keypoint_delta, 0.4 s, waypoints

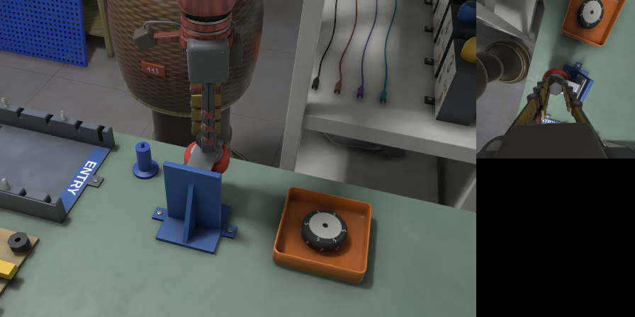R -28 501 555, 0 100 -1, 12 -1 -99, 30. Camera 646, 3 71 71, 100 -4 0

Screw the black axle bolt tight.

R499500500535499478468500523
